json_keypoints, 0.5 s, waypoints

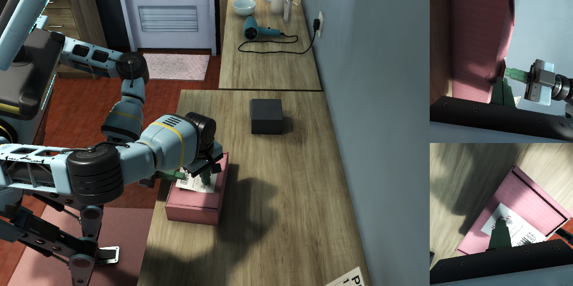R 580 -176 86, 4 0 -100, -82 -58 -3, 0. L 505 -156 88, 95 -25 -18, 18 -5 98, 0. Base. Camera 565 -864 914, 5 71 -70, 99 -10 -3
{"right": {"points": [574.9, -175.3, 205.8, 587.9, -169.8, 86.2, 571.6, -181.3, 85.5]}, "left": {"points": [390.4, -126.7, 109.8, 506.4, -156.7, 97.6, 502.8, -155.7, 77.8]}, "base": [0.0, 0.0, 0.000]}

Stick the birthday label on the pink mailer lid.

{"right": {"points": [581.7, -178.8, 200.8, 597.1, -174.0, 81.5, 580.7, -185.7, 80.6]}, "left": {"points": [382.3, -124.5, 115.2, 499.4, -155.8, 111.3, 493.7, -154.3, 77.8]}, "base": [0.1, -0.1, -0.001]}
